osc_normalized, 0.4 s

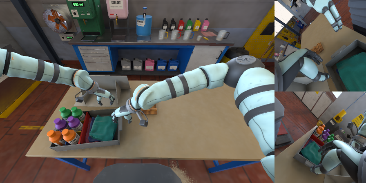R 325 70 1046, 1 1 -100, 9 100 1, 48, tips 13 9 104, 18 70 106, 3 70 105. L 441 176 1030, -2 11 -99, -22 97 11, 39, tips 12 -14 105, 18 -65 105, 3 -66 106. Base. Head 0 45. Camera 87 2 1501, 69 0 -72, 0 -100 0

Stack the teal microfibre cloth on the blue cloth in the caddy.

[0.014, -0.353, 0.067, -0.001, 0.007, -0.166, -0.52, -0.001, -0.028, 0.000, 0.000, 0.023, 0.001, 0.000, 0.023, 0.000, 0.006, -0.158, 0.095, -0.074, -0.022, 0.166, -0.26, 0.003, 0.034, 0.000, 0.000, -0.028, 0.000, 0.000, -0.029, 0.000, 0.000, 0.000, 0.000, 0.000, 0.000]
